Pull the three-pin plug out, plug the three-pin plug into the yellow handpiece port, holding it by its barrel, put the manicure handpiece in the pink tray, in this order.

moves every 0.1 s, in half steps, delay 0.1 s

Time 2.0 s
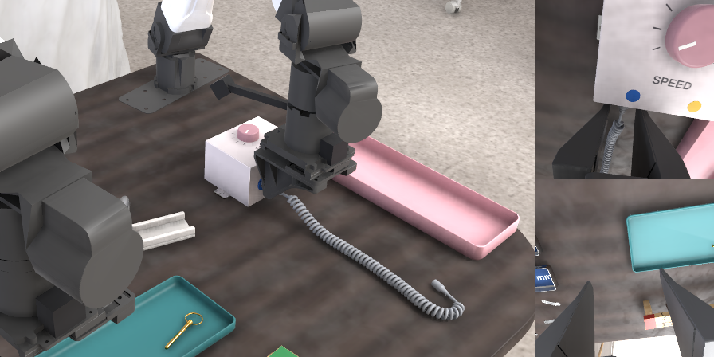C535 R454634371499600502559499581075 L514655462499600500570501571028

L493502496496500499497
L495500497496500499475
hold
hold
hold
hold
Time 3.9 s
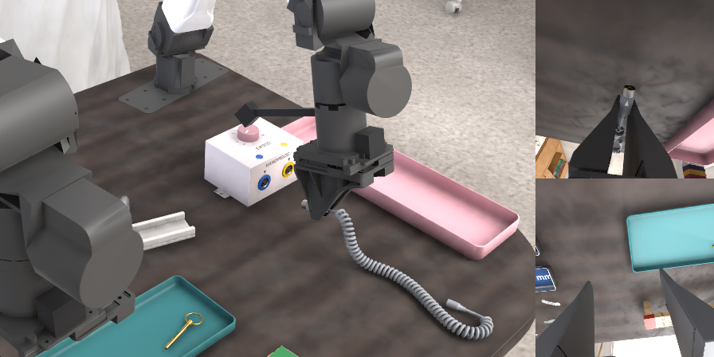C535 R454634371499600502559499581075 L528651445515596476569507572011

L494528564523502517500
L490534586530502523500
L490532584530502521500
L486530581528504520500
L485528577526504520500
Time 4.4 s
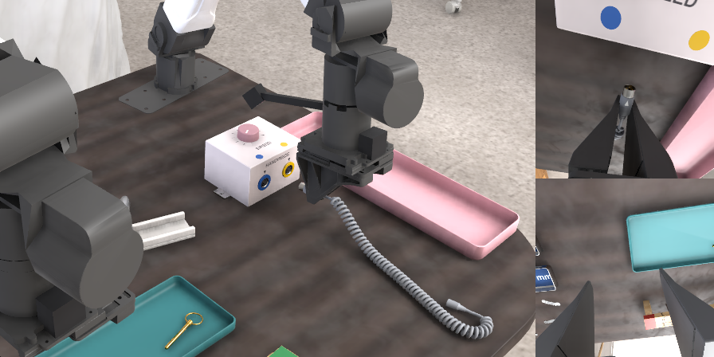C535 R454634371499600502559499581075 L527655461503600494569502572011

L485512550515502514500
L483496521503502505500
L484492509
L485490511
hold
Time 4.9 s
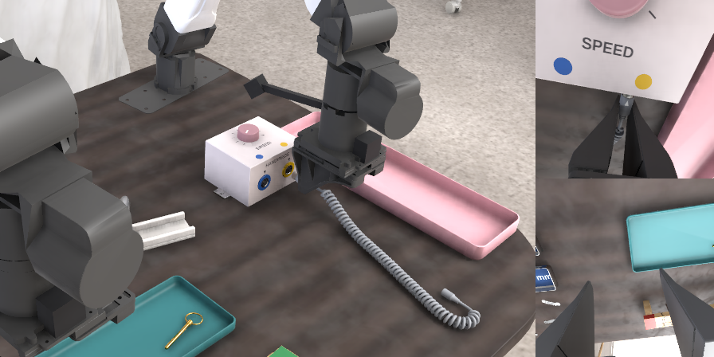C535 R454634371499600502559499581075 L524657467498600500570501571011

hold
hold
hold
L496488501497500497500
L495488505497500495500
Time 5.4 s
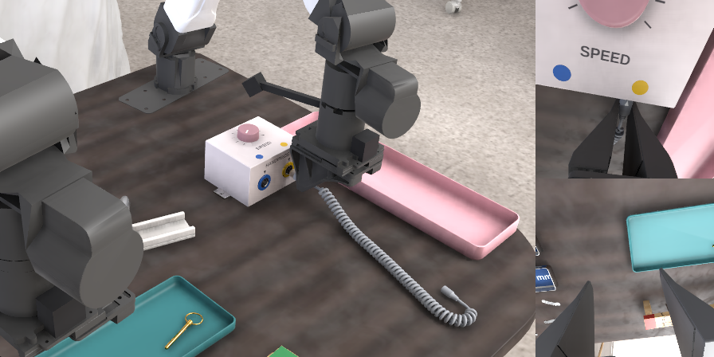C535 R454634371499600502559499581075 L524657468498600501570501571011

L494490509497502495500
L494492507
L495492505499500496500
hold
hold
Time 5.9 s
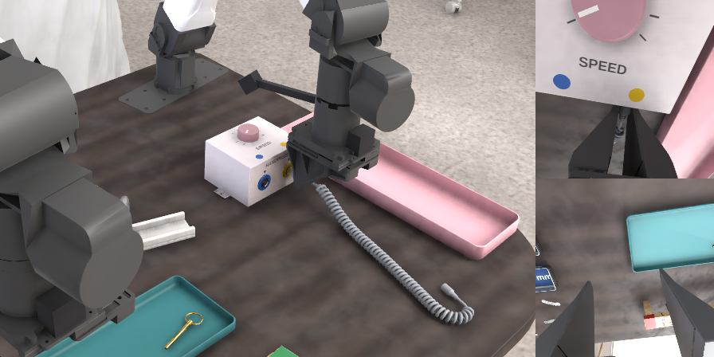C535 R454634371499600502559499581075 L523656469500600500570500571011

L463494537517502516500
L429494571534504532500
L404480602546502543500
L377460633560500554500
L350444664576500566500
L330428688588500576500
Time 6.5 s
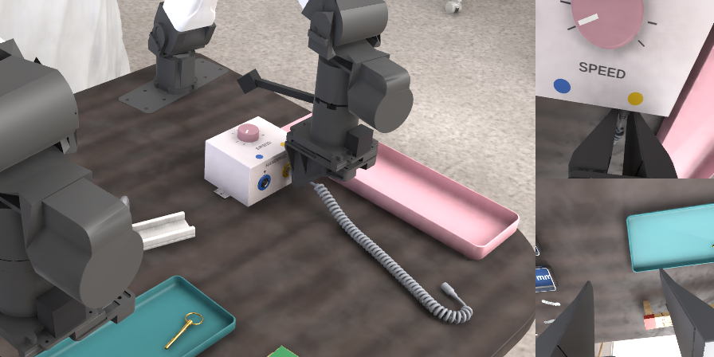C535 R454634371499600502559499581075 L522656470497600502571501571011

L328424690590500577500
L333422685
hold
hold
L388450627561500550500
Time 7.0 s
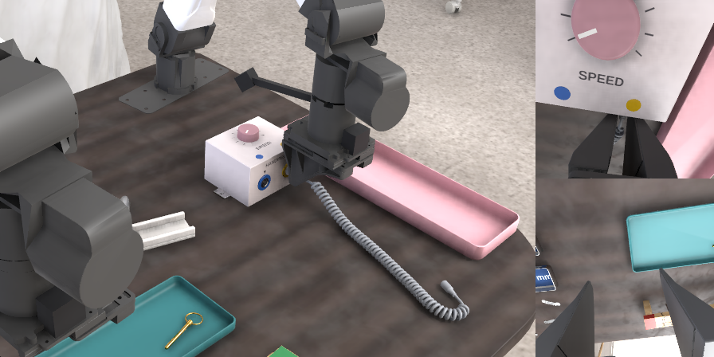C535 R454634371499600502559499581075 L522656470499600500570500571011

L442474569532500523500
L495482511504500499500
L539484461482500480500
L547484451478500477500
L545482452478500477500
hold
hold
L522488476488500487500
L503490497497502495516
L500490502
L500490500497500495500
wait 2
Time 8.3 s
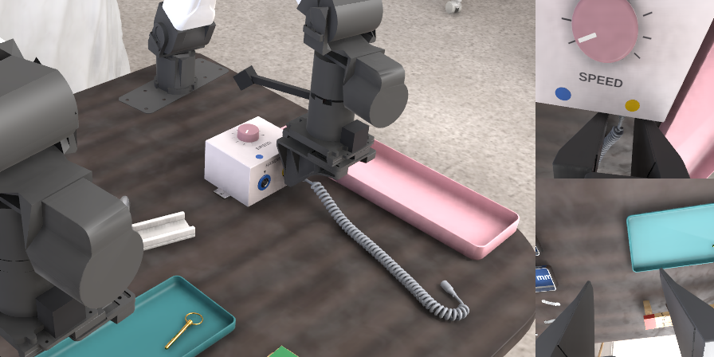C535 R454634371499600502559499581075 L521656471500600500570500571027

L502494498499502496500
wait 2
L509470486490500490500
L518446475483502482500
L519426478483504482500
L514420485486508487500
L500422490495514495500
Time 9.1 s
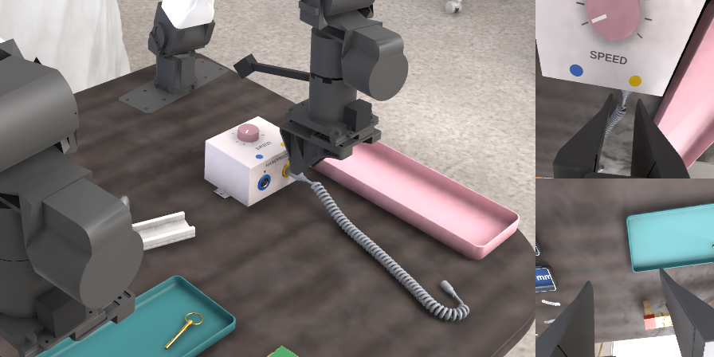C535 R454634371499600502559499581075 L524646468506600493572501570027

L486430489502520502507
L466440478503524503500
L446460464505528503514
L422486452507530504500
L408502445509530504500
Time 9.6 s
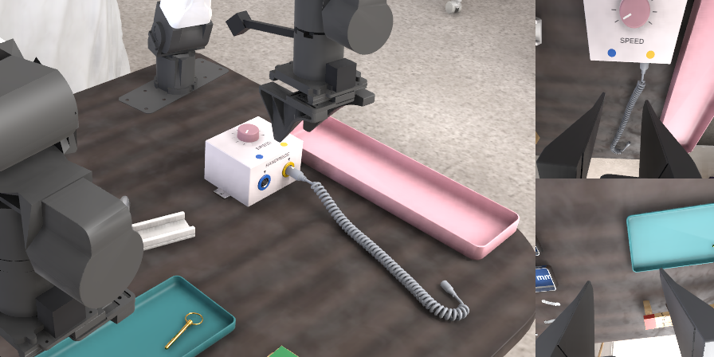C535 R454634371499600502559499581075 L516634462505600492583500556043

L398504443509530504500
L399500439507530504500
L400498441505530503500
L398500441503530503500
L396502443500532502500
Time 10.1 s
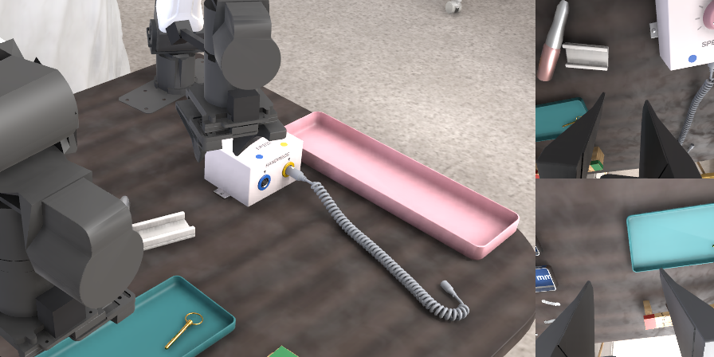C535 R454634371499600502559499581075 L490633446501600495595501531043

L398506443495532503500
L405514449495530503500
L416526455497526503500
L430540464503522503500
L442550473510518502500
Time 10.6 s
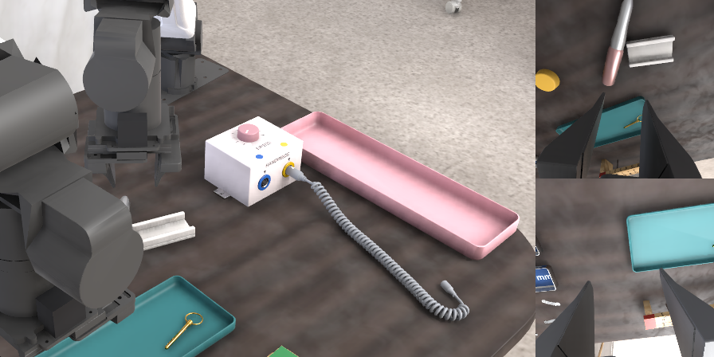C535 R454634371499600502559499581075 L470637434498600491600503509043

L463540484
hold
hold
L493504503
L495510503
L507538508508498500500
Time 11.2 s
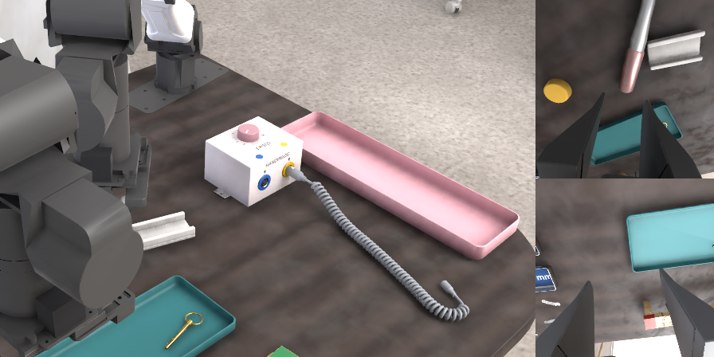C535 R454634371499600502559499581075 L466641432498600494600502505043

L514570509513496497497
L514580509513494497500
L515574505509494498500
L513562505
L510550502
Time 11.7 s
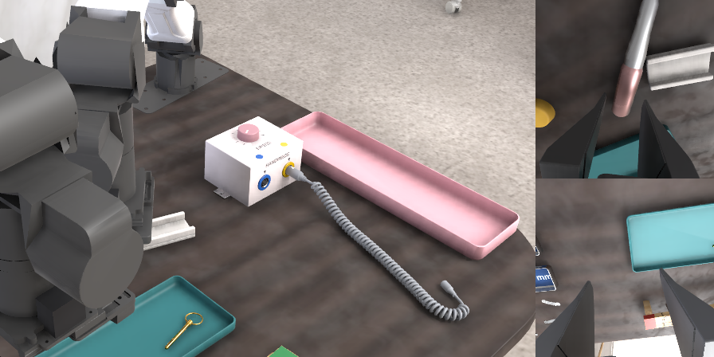C535 R454634371499600502559499581075 L468655433500600500600500507040

L506536501
hold
hold
L506516501502498498476
hold
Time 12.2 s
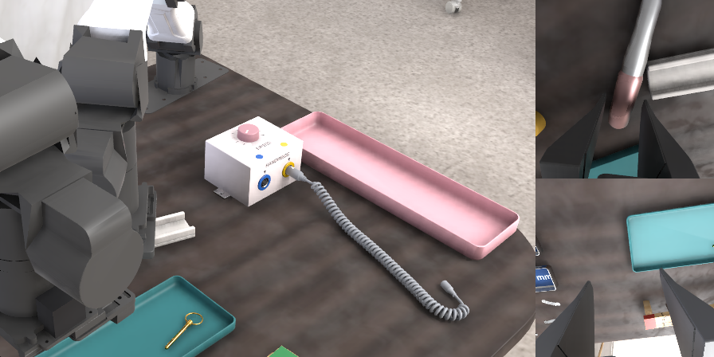C535 R454634371499600502559499581075 L468657433499600500600501508025

hold
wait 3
L508494502502498498490
L508470500498498498500
L507426497488498499500
L507386497479498502500
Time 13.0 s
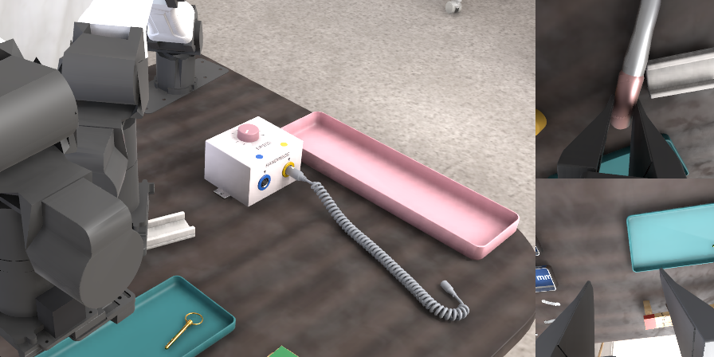C535 R454634371499600502559499581075 L469655433499600500600501508023

L517368508477496503500
L533378519479492502500
L561414542491482502500
L584450565506474501500
L600478579518468500500
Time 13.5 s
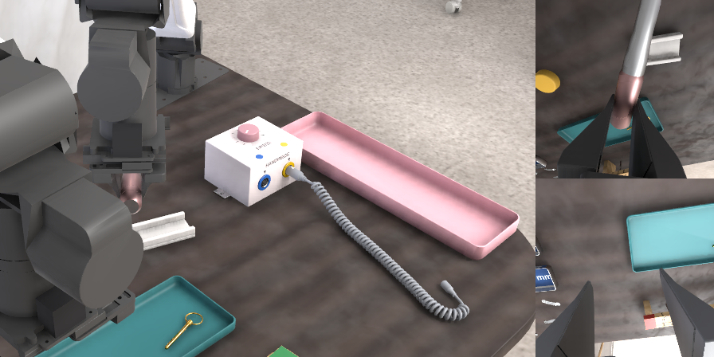C535 R454634371499600502559499581075 L475636436499599488599503514023

L601486581518468500500
L601486579510470500500
L603482580502472498500
L602482575498474500500
L603484573496474499500
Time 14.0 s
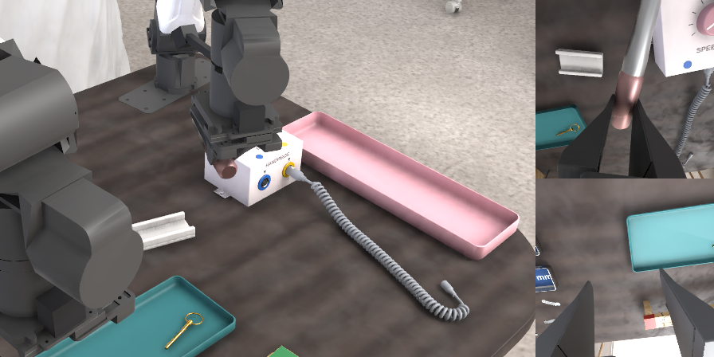C535 R454634371499600502559499581075 L502635455500600500591500541023

L601486573496474499500
L599488573498476500500
L597492570498476500500
L597498570500476502500
L588512566500478502500
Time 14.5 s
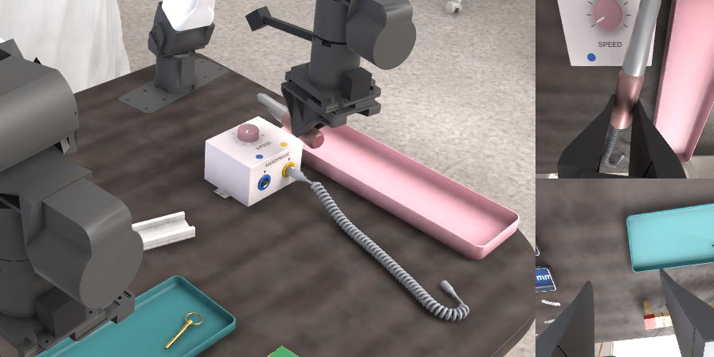C535 R454634371499600502559499581075 L525635470500600500581500558023

L583530559500482502500
L574546553499486504500
L565556549501488504500
L539542535
hold
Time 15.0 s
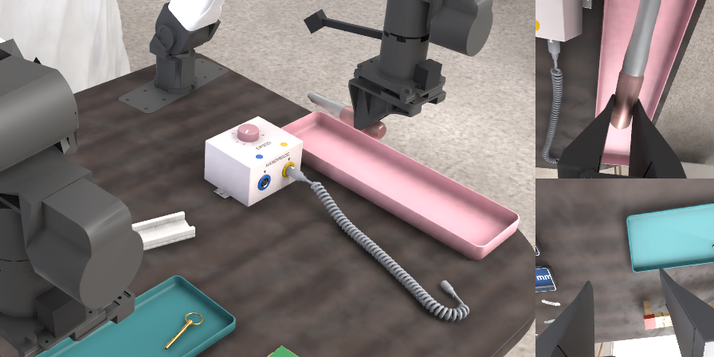C535 R454634371499600502559499581075 L546643484500600500571500570023

L503508507499500504500
hold
hold
L494538499501502504500
L491568496
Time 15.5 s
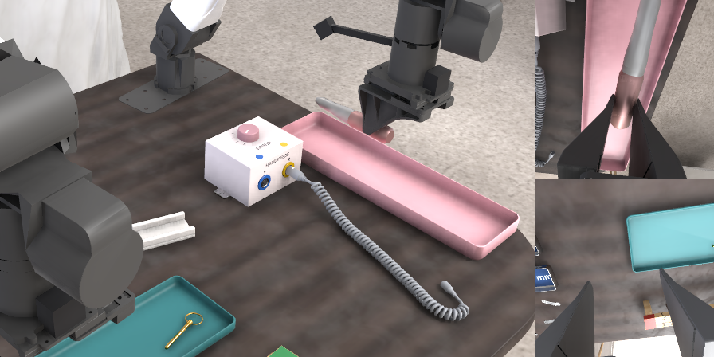C535 R454634371499600502559499581075 L547644485500600499571500571023

L490578500
L490560498501502504500
L493542496
L493532496
L492522498
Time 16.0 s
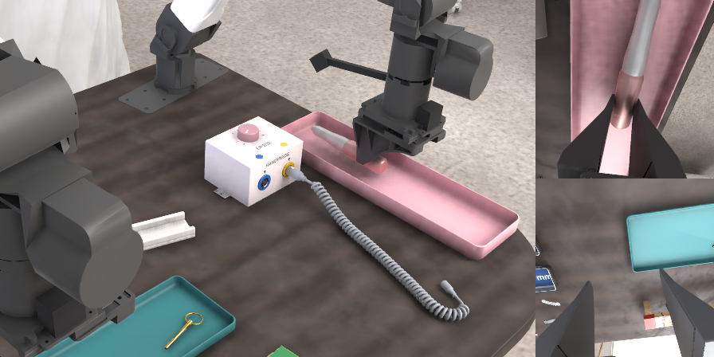C535 R454634371499600502559499581075 L547657485499600500571501570023

hold
hold
L492510498499502504520
hold
hold
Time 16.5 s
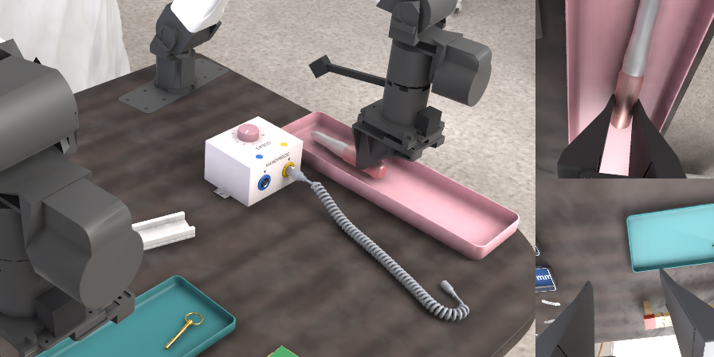C535 R454634371499600502559499581075 L547658485499600500571501570042

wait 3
L495500497
L499460494496502499500
L502414490493502494500
L505386489
L502384492
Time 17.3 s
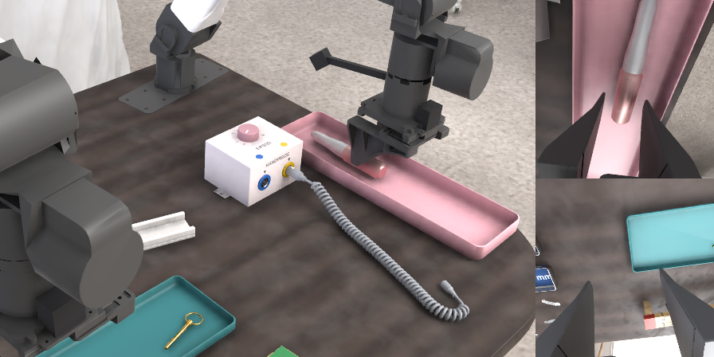C535 R454634371499600502559499581075 L546653485499600500571501570043

L499402496498502500500
L496424499501502504500
L496452499
L495486497
hold
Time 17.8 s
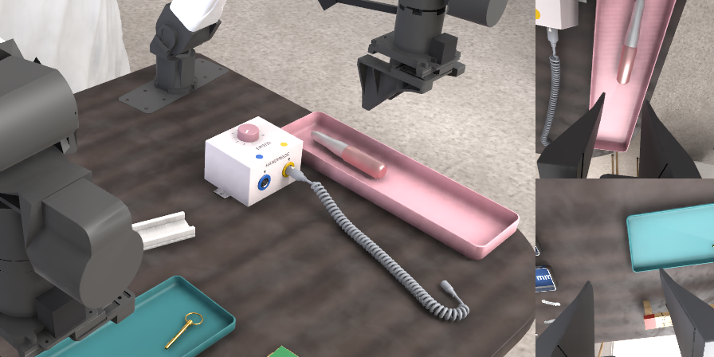C535 R454634371499600502559499581075 L547632485500600498571501570043

hold
hold
hold
hold
hold
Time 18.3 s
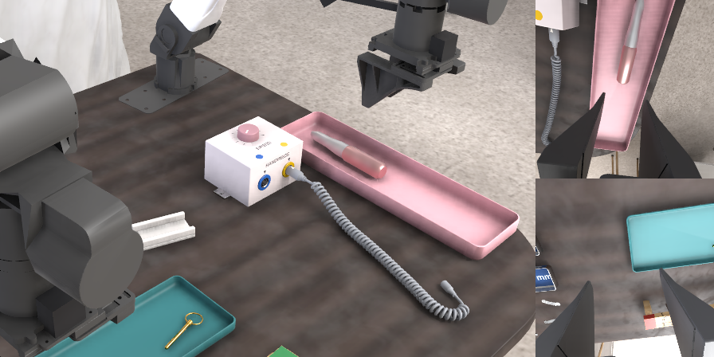C535 R454634371499600502559499581075 L547632485500600499571501570043

hold
hold
hold
hold
hold
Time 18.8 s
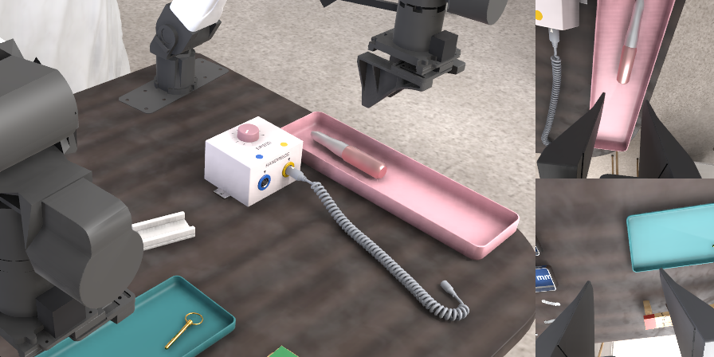C535 R454634371499600502559499581075 L547632485500600499571501570043

done
